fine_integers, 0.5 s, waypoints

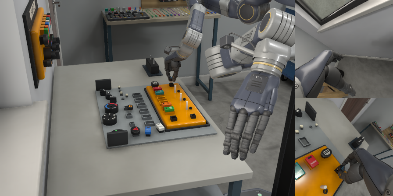R 389 -308 72, -1 0 -100, 35 -94 -1, 8, tips 15 31 124, 15 64 125, 6 45 62, -10 42 56, -22 42 51. L 473 505 282, 0 0 -100, -73 -68 0, 96, tips 15 12 123, 21 -106 124, 4 -106 125, -13 -107 122, -28 -104 102. Base. Camera 785 1051 673, -18 -88 -45, -98 21 -1
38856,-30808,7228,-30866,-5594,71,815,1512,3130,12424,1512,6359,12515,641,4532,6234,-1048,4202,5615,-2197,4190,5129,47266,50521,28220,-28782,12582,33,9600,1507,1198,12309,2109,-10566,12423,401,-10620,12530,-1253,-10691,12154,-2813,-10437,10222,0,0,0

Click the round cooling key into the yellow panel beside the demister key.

38823,-30783,6840,-31187,-5316,1398,0,1625,4644,11882,1738,4783,12021,637,4452,6293,-1068,4227,5582,-2129,4099,5206,47245,50503,28236,-28782,12582,33,9600,1507,1198,12309,2109,-10566,12423,401,-10620,12530,-1253,-10691,12154,-2813,-10437,10222,0,1,2
